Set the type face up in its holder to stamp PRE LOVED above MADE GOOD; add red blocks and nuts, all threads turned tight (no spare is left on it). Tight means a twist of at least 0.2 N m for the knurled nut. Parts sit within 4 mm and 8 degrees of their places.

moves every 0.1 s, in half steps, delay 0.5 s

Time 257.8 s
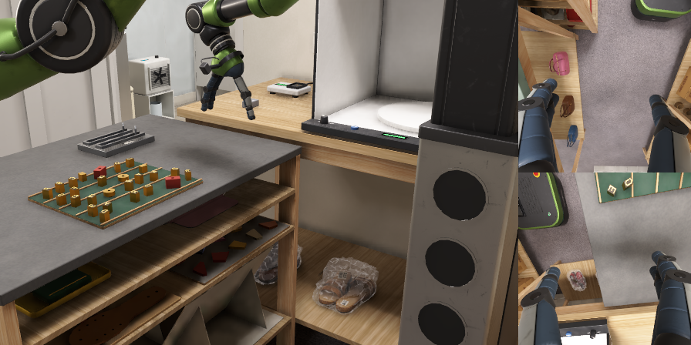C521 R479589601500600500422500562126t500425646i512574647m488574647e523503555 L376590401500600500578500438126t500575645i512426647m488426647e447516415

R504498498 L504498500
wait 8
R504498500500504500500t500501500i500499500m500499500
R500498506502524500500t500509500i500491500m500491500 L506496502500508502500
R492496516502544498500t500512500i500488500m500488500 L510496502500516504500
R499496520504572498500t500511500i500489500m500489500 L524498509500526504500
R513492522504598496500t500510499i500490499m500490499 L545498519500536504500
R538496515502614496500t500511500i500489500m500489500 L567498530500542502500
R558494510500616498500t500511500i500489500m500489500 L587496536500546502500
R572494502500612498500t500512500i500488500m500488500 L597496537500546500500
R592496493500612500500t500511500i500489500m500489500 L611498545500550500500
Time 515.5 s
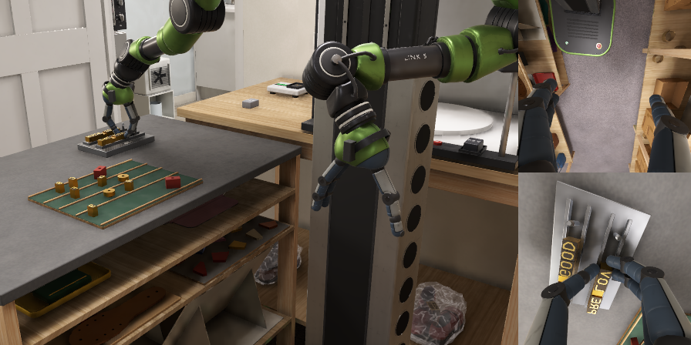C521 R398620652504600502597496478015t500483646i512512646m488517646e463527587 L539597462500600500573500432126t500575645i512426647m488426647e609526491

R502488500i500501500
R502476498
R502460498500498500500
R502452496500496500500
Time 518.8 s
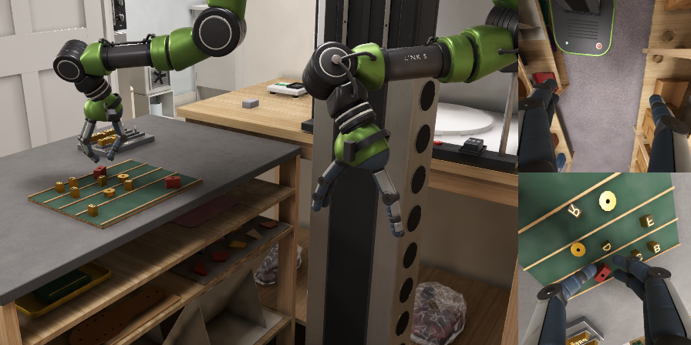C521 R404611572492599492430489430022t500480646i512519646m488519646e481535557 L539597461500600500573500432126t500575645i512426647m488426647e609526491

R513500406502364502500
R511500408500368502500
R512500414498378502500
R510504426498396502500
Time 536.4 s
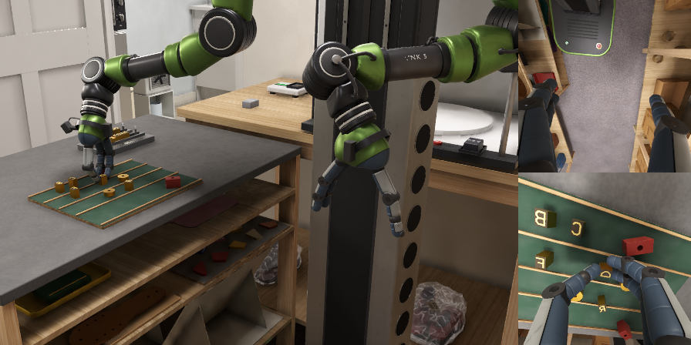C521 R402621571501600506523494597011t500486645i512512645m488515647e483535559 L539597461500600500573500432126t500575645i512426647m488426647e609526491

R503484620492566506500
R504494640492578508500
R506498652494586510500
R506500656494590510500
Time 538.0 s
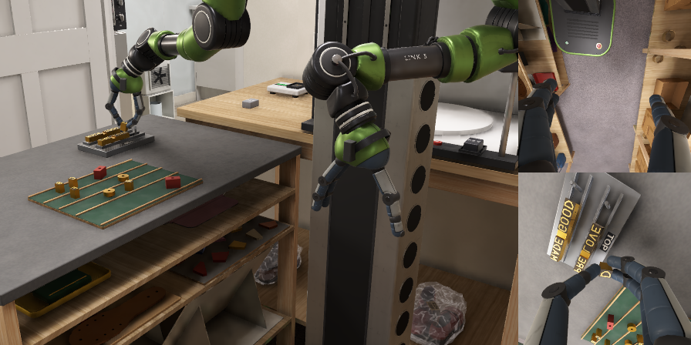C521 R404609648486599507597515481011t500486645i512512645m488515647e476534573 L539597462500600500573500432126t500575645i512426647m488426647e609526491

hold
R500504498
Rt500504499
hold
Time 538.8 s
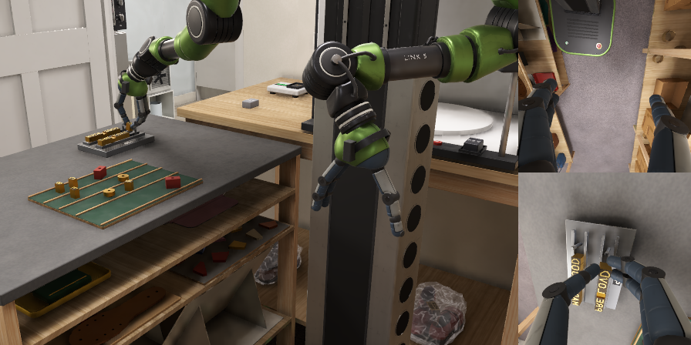C521 R404614658486598511592517464011t500485646i512512645m488515647e473532578 L539597462500600500573500432126t500575645i512426647m488426647e609526491

R500496500504476500500
R500504500504476500500
R500514500
R502520500
R502518500
R504514498
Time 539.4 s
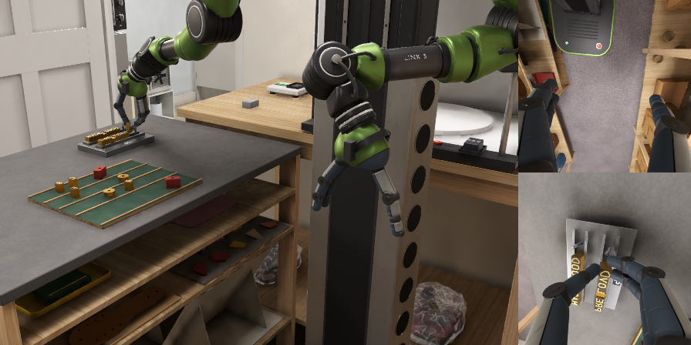C521 R403613658485598512594517472011t500486646i512512645m488515647e473532579 L539597461500600500573500432126t500575645i512426647m488426647e609526491

R502510498
R502506498498500498500t500503499
R502504498496500494500
R498504500492500486500
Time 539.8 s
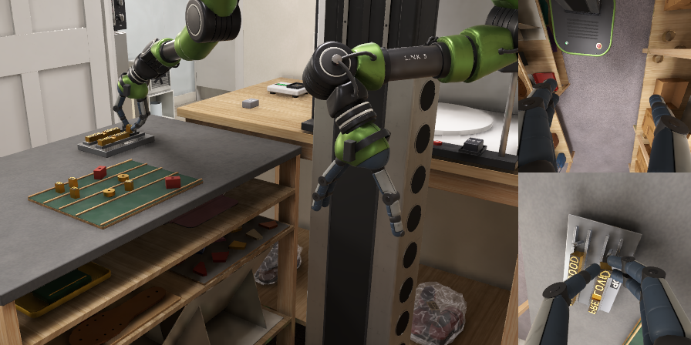C521 R404616658485598512595518475011t500486646i512512645m488515647e473531580 L539597461500600500573500432126t500575645i512426647m488426647e609526491

R494506502485500478500
R492508502481500475500
R490508504481500475500
R492506502485500480500i500498499
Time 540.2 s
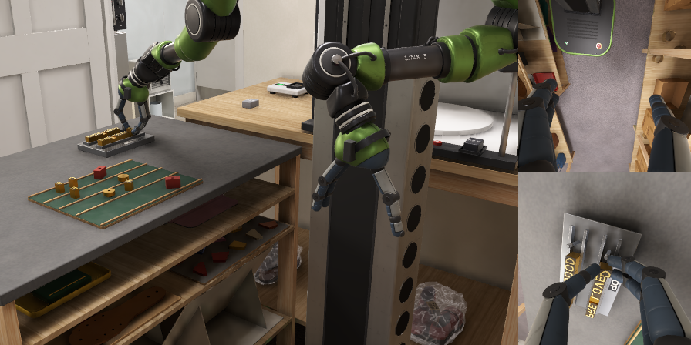C521 R404618658486598511595516475011t500485646i512512645m488515647e472531581 L539597462500600500573500432126t500575645i512426647m488426647e609526491

R496504502492500486500i500497499
hold
R500500500
hold
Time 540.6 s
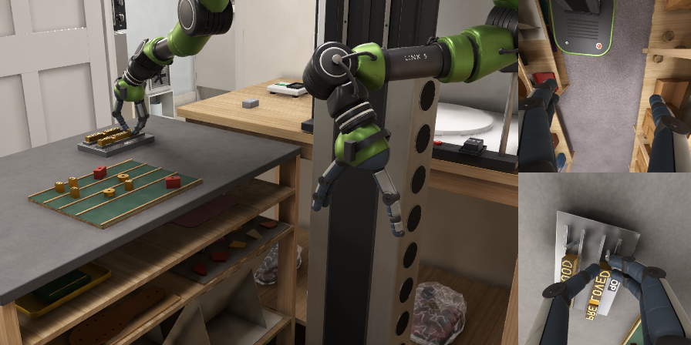C521 R403619658499600502597502474012t500485646i512513646m488514647e466528588 L539597461500600500573500432126t500575645i512426647m488426647e609526491

hold
Rt500503499i500497499m500497499
Rt500501500i500499500m500499500
Rt500499500i500501500m500501500
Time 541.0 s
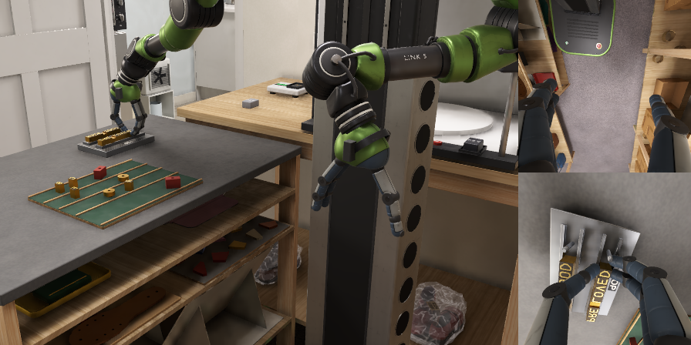C521 R402620658505600498596494474012t500485646i512514646m488514647e462525592 L539597461500600500573500432126t500575645i512426647m488426647e609526491

Rt500498500i500502500m500502500
Rt500496500i500503500m500503500
Rt500496500i500504500m500504500
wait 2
Rt500499500i500499500
Ri500499500
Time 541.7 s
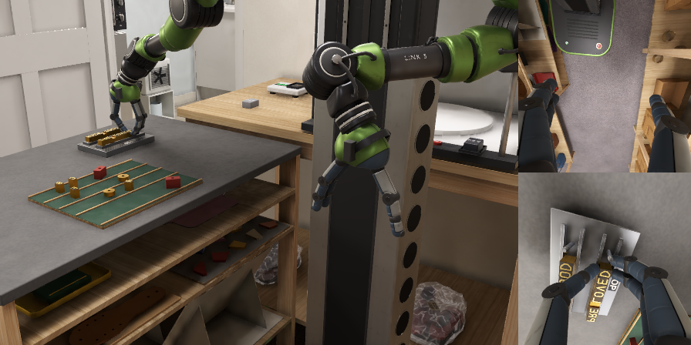C521 R402620658505600498596495474016t500483646i512516646m488516647e462525592 L539597461500600500573500432126t500575645i512426647m488426647e609526491

hold
Ri500501500
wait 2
R502488498t500498499i500502500m500501499
R502476498
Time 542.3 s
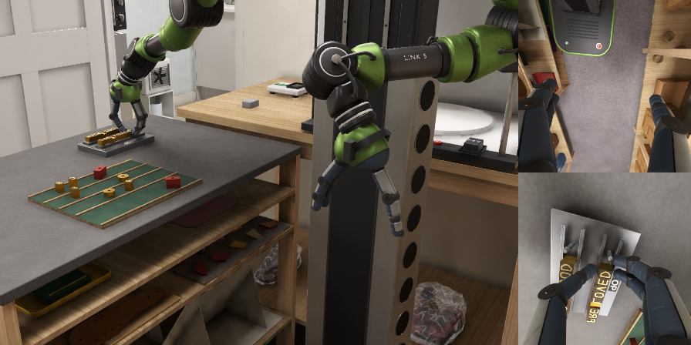C521 R402620658505600498596495474023t500480646i512519646m488520647e462525592 L539597462500600500573500432126t500575645i512426647m488426647e609526491

R502460498500498500500t500499500m500501500
R504450494500496500500
R510458482500488500500
R519472461500478500500
R534488435500458502500
R547496407500438502500
R563498376500418502500
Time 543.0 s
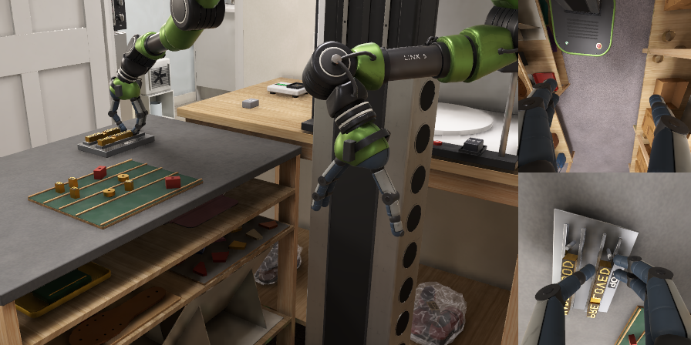C521 R402616658505600498597495475026t500478645i512521646m488521646e464527590 L539597462500600500573500432126t500575645i512426647m488426647e609526491

R572498356500404502500
R580498344498396502500
R582500338498392502500
R582500338496392502500
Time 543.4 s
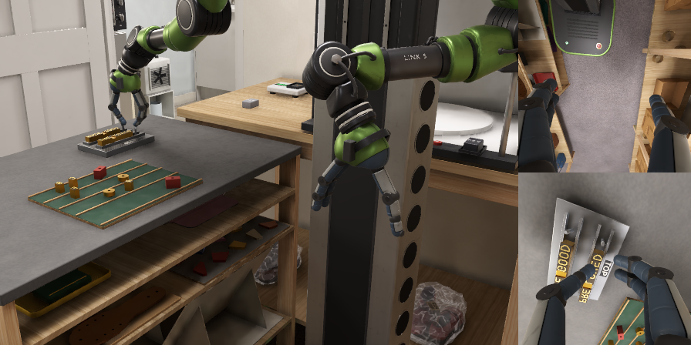C521 R406612651505600499599495490026t500478646i512521646m488521647e470531581 L539597462500600500573500432126t500575645i512426647m488426647e609526491

R582500336496390502500
R582500338496390500500
R582500338496390500500
R580500344496396500500
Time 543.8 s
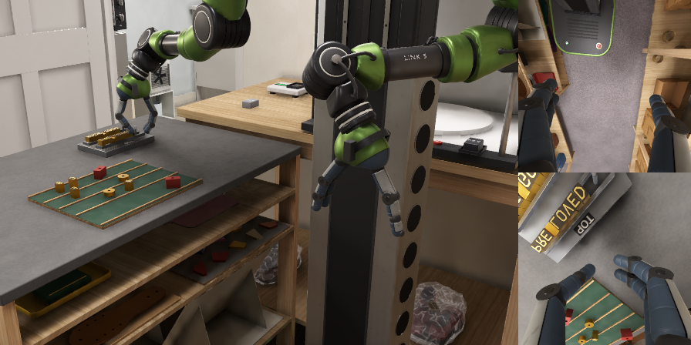C521 R418611627504600502590496544026t500478646i512521646m488521647e483535564 L539597461500600500573500432126t500575645i512426647m488426647e609526491

R574502354494402500500
R565506376496416498500
R551512403496432498500
R534522433498454498500
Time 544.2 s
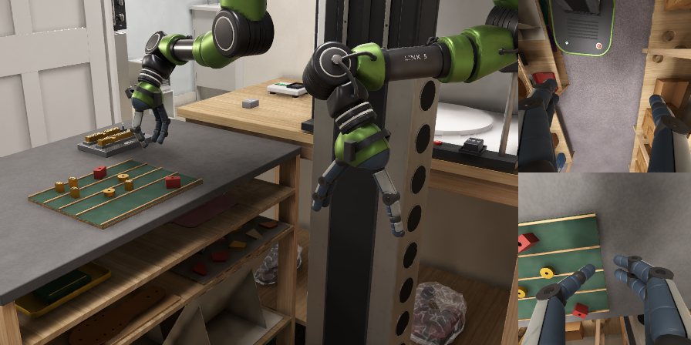C521 R433611597500600503539497592026t500478646i512521646m488521647e495535549 L539597461500600500573500432126t500575645i512426647m488426647e609526491

R521532459498472500500
R510532482498486500500
R504526494
hold
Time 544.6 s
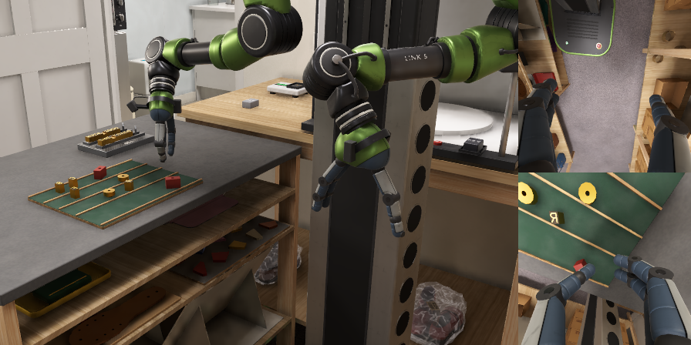C521 R443612576500600501492499600026t500478646i512521646m488521647e508532542 L539597461500600500573500432126t500575645i512426647m488426647e609526491

hold
hold
hold
hold
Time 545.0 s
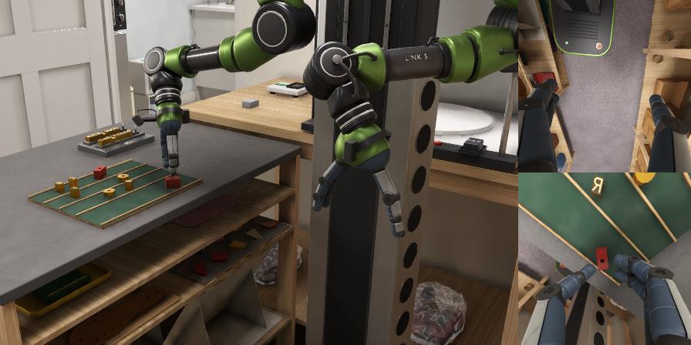C521 R447616569500600500475500597026t500478646i512521646m488521647e511531542 L539597461500600500573500432126t500575645i512426647m488426647e609526491

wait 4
R500502502
hold
hold
hold
R498504500
R498508500
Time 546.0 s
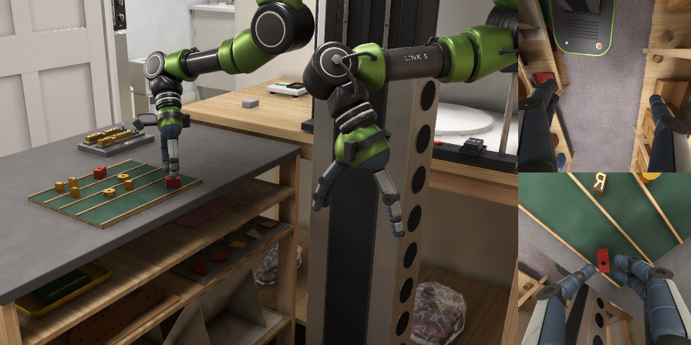C521 R447618569500600500475500597026t500478646i512521646m488521647e510532543 L539597461500600500573500432126t500575645i512426647m488426647e609526491

R498518500500500498500
R498522500t500505500i500497501m500495500
R500524500i500496501
R500518500t500506500i500495500m500494500
R500512500t500506500i500494500m500494500
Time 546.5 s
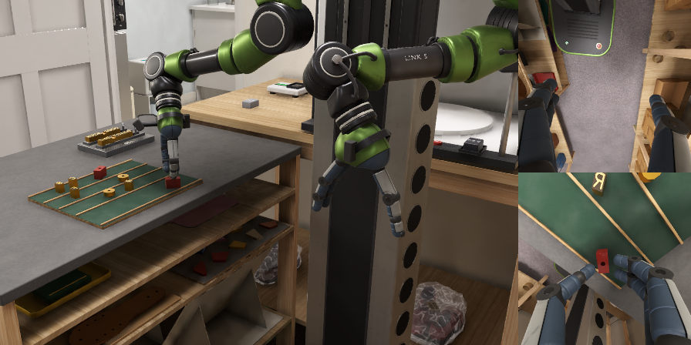C521 R447618569500600500475500597026t500478646i512521646m488521647e510532543 L539597461500600500573500432126t500575645i512426647m488426647e609526491

Rt500506500i500494500m500494500
Rt500503499i500497499m500497499
Rt500509496i500494497m500493497
Rt500514493i500489495m500489495
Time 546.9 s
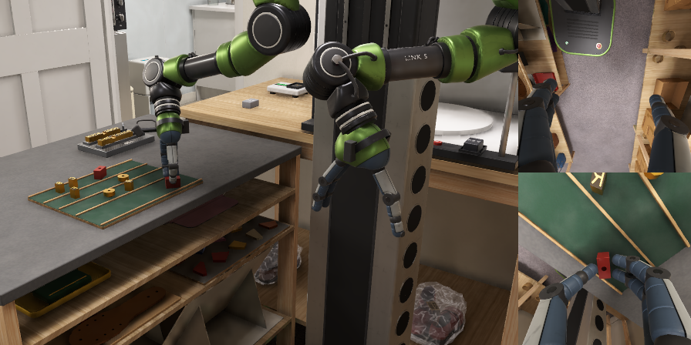C521 R446622569501600500475500597016t500483646i512517647m488516647e509532544 L539597461500600500573500432126t500575645i512426647m488426647e609526491

Rt500516493i500488495m500488495
Rt500514493
Rt500514494
R500494500
R500484500
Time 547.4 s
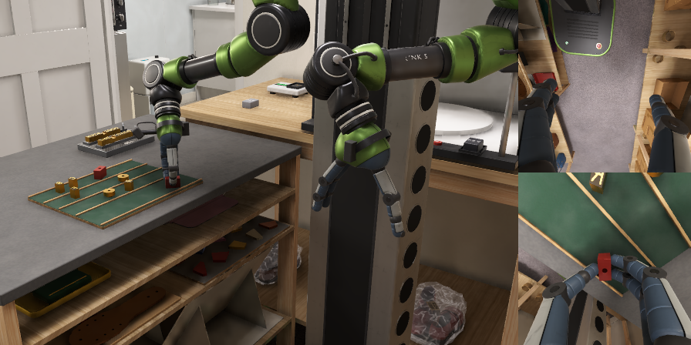C521 R446623569501600500475500597014t500485646i512516647m488515647e508532544 L539597461500600500573500432126t500575645i512426647m488426647e609526491

R500468500
R500452502
R498442510500508500500
R491436526500520500500
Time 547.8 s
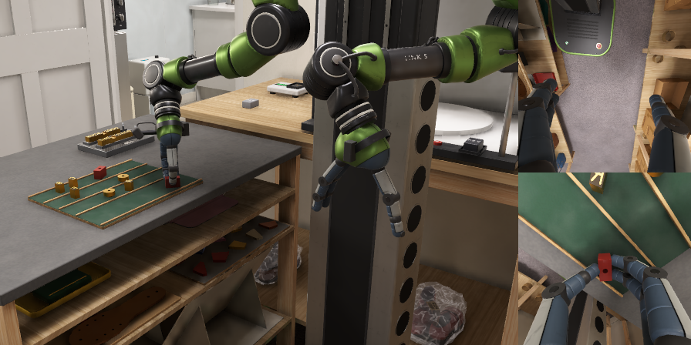C521 R446623569501600500475500597013t500486645i512516647m488515647e508532544 L539597461500600500573500432126t500575645i512426647m488426647e609526491

R477442553500540500500
R464456583500560500500
R451474613500584500500
R442488640500604500500
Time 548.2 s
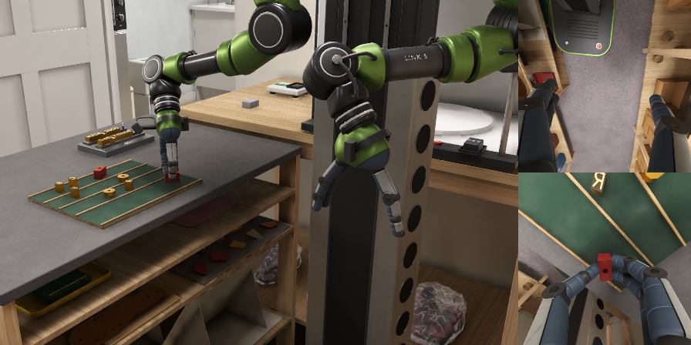C521 R446617569500600500475500597013t500486645i512516647m488515647e510532543 L539597461500600500573500432126t500575645i512426647m488426647e609526491

R434496658500618500500
R431498668500624500500
R429498670500626500500
R429498670502628500500
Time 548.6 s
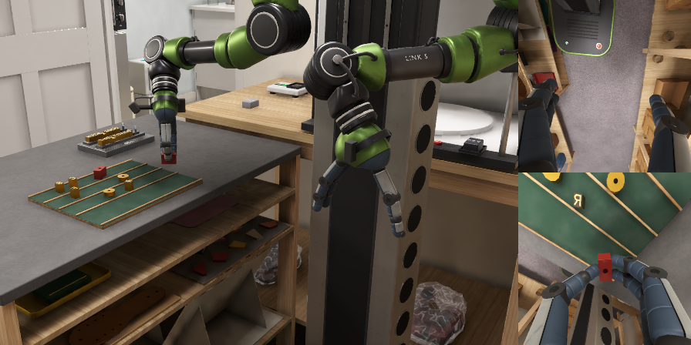C521 R442608578500600500500500600013t500486645i512516647m488515647e504533542 L539597461500600500573500432126t500575645i512426647m488426647e609526491

R429498670502628500500
R429498668502628500500
R429498666502624502500
R430498658504620502500
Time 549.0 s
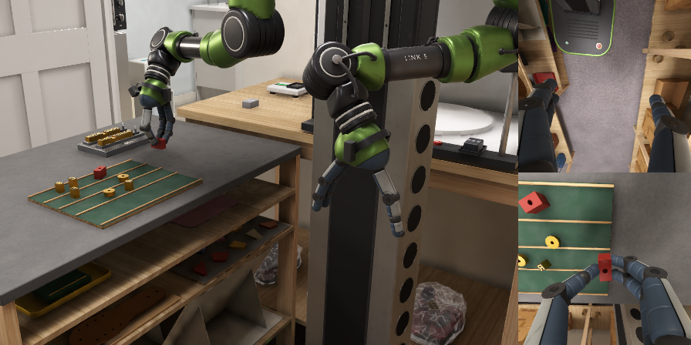C521 R431607604501600499563501578013t500486645i512516647m488515647e491535553 L539597461500600500573500432126t500575645i512426647m488426647e609526491

R436498642504608502500
R447500617504590500500
R460504585504566500500
R475510553504542500500
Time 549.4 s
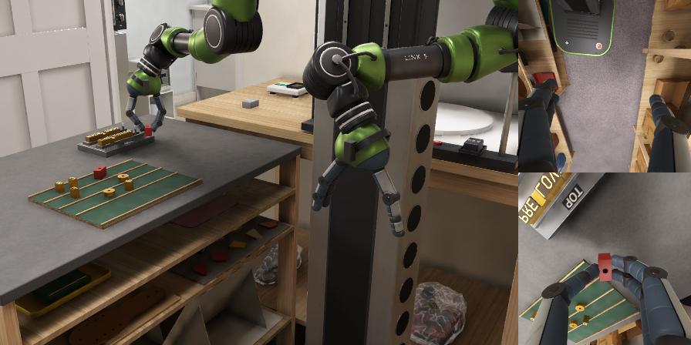C521 R419607633501600498599499515013t500486645i512516647m488515647e481535568 L539597461500600500573500432126t500575645i512426647m488426647e609526491

R487514526504522500500t500513495m500487495
R494514510502510500500
R498510502
hold
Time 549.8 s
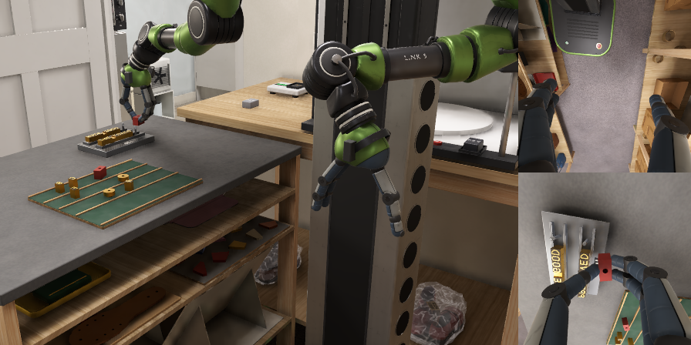C521 R408608658500600498587499451013t500486645i512516647m488515647e471531582 L539597462500600500573500432126t500575645i512426647m488426647e609526491

hold
hold
hold
hold
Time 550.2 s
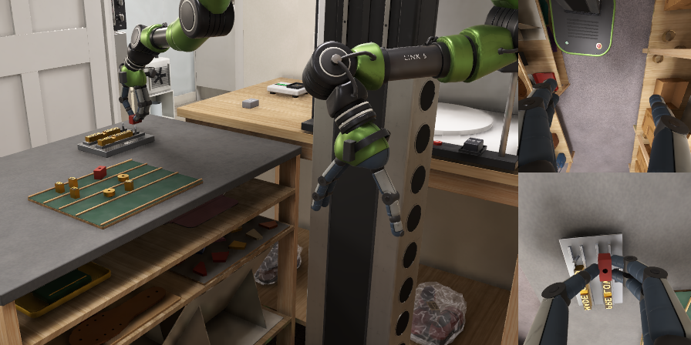C521 R406610662500600499582500443013t500485645i512516647m488515647e468529585 L539597462500600500573500432126t500575645i512426647m488426647e609526491

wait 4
R504498498
hold
hold
R502496498
hold
hold
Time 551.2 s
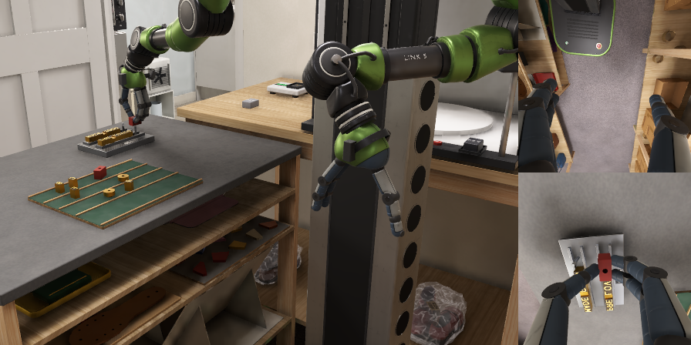C521 R406611662500600499582500443013t500485645i512516647m488515647e468529585 L539597462500600500573500432126t500575645i512426647m488426647e609526491

hold
R500498500498498500500
R498498500494494498500
R496500502492492498500
R498504500
R500510500
R502512498500498500500
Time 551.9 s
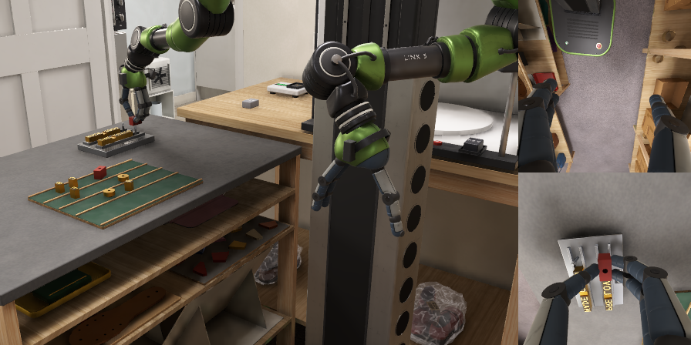C521 R406610662500600499582500443013t500485645i512516647m488515647e468529585 L539597462500600500573500432126t500575645i512426647m488426647e609526491

R500512498
R502512498
R502512498
R502512500
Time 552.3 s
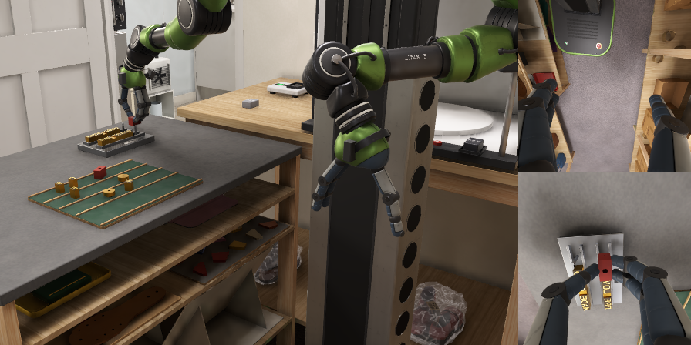C521 R406611662501600496584497446013t500485645i512516647m488515647e467528587 L539597462500600500573500432126t500575645i512426647m488426647e609526491

R502514498
R502514498
R502512498
R500510498
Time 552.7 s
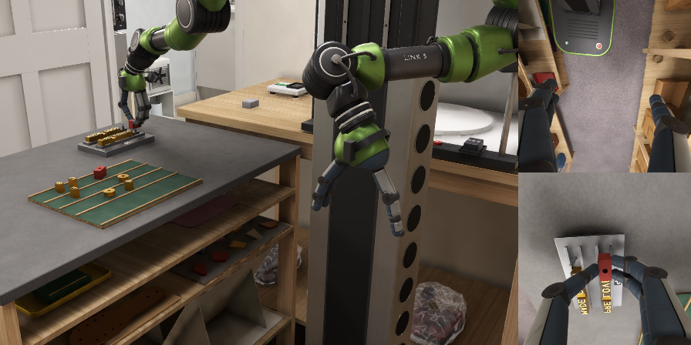C521 R406613662501600496584497446013t500485645i512516647m488515647e466528588 L539597462500600500573500432126t500575645i512426647m488426647e609526491

R500510500
R502510498t500512495m500486494
R502512500
R502512500
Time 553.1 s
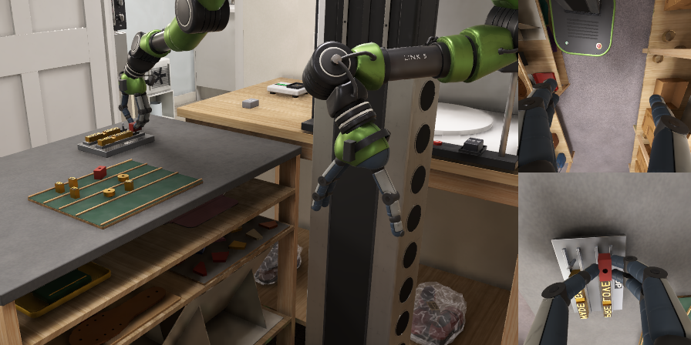C521 R406616662501600496584497446013t500485645i512516647m488515647e466527589 L539597462500600500573500432126t500575645i512426647m488426647e609526491

hold
R502504498
hold
hold
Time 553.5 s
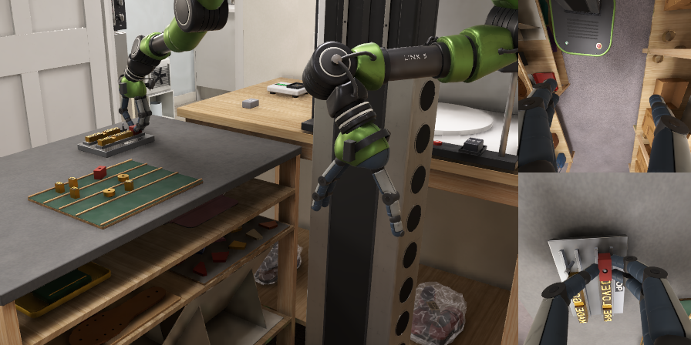C521 R406618662501600496584497446013t500485645i512516647m488514647e465527590 L539597462500600500573500432126t500575645i512426647m488426647e609526491

hold
Rt500510496i500491497m500490496
Rt500503499i500497499m500497499
Rt500499500i500501500m500501500
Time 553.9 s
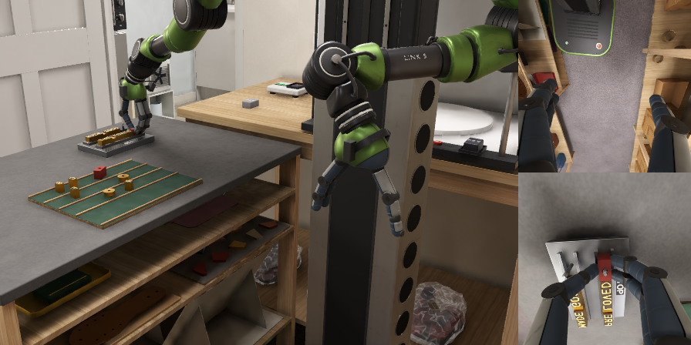C521 R406620662501600496584497446013t500485645i512515646m488514646e465526591 L539597462500600500573500432126t500575645i512426647m488426647e609526491

Rt500498500i500502500m500502500
Rt500497500i500503500m500503500
Rt500496500i500504500m500504500
Rt500496500m500504500
hold
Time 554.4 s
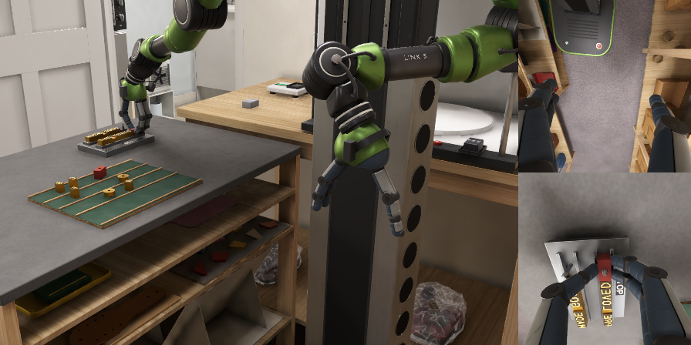C521 R406620662501600496584497446016t500483645i512517647m488516647e465526591 L539597462500600500573500432126t500575645i512426647m488426647e609526491

hold
hold
hold
hold
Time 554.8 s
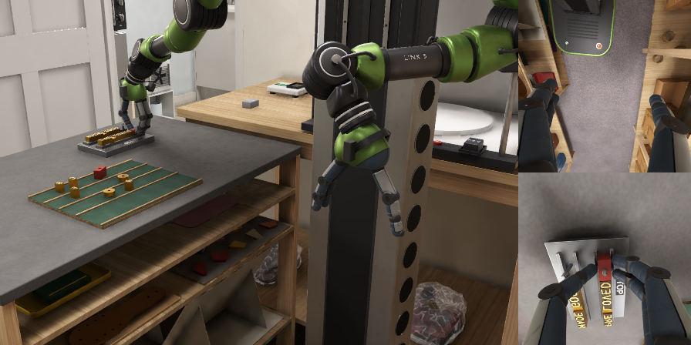C521 R406620662501600496584497446024t500479645i512520647m488520647e465526591 L539597462500600500573500432126t500575645i512426647m488426647e609526491

R500488498
R502476498
R502460498
R502452494
R500458482500498500500
R497474462500494500500
R494488434502490500500
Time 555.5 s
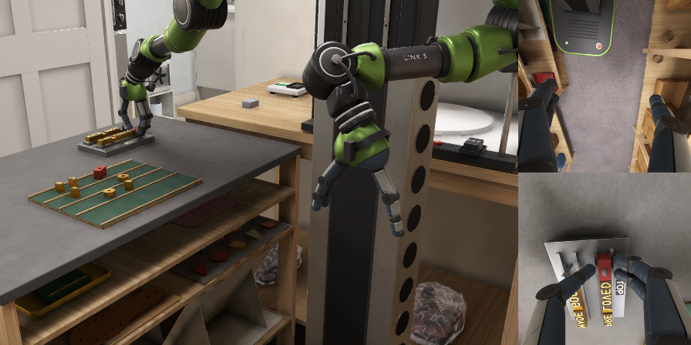C521 R406619662501600496584497446025t500478645i512521647m488521647e465527590 L539597462500600500573500432126t500575645i512426647m488426647e609526491

R493496404502486500500
R490498372502482500500
R490498352502480500500
R490498338502478502500
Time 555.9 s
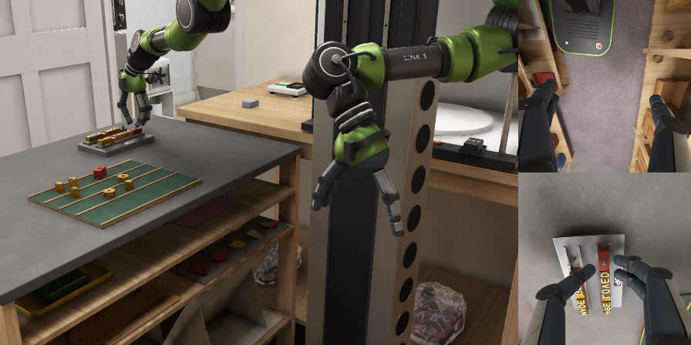C521 R406612660501600496585497447025t500478645i512521647m488521647e468529585 L539597462500600500573500432126t500575645i512426647m488426647e609526491

R487498334502476502500
R487500334500476502500
R488500336500476502500
R490500342500476502500
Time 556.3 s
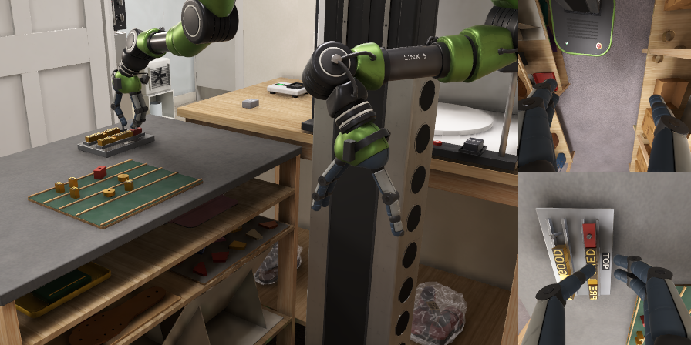C521 R404612644501600497589498454025t500478645i512521647m488521647e475533572 L539597462500600500573500432126t500575645i512426647m488426647e609526491

R490500350500478502500
R490504372500482502500
R491510398500486502500
R494522432500490500500
